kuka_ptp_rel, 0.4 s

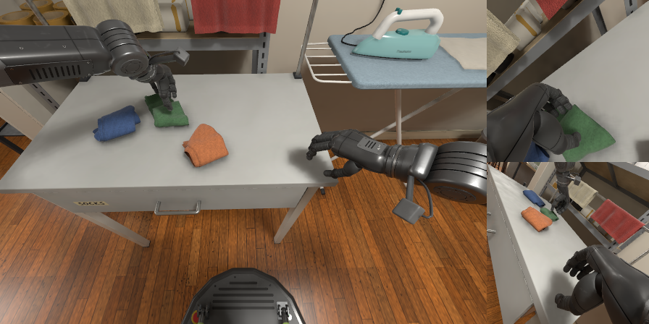R joints 126 84 -126 139 -117 23 -156, 409 -184 878, 28 27 -92, 65 65 39, 40, tips 15 19 125, 21 74 125, 4 75 125, -13 75 122, -27 77 109. L joints 124 39 -122 91 74 -53 65, 637 218 887, 1 0 -100, -100 -8 -1, 42, tips 15 -18 124, 21 -75 125, 4 -75 125, -12 -76 122, -28 -78 109. Torso joints 183. Base. Head 0 46. Camera 153 -1 1253, 57 0 -82, 0 -100 0

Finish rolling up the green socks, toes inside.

R: PTP_REL {A1 -0.27, A2 -0.12, A3 -0.13, A4 -0.09, A5 -0.48, A6 -0.21, A7 0.30}
L: PTP_REL {A1 -1.03, A2 -2.42, A3 -0.45, A4 -6.72, A5 5.41, A6 -2.69, A7 -0.66}
L: GRIP(41.9)
SET_torso({t1 1.1})
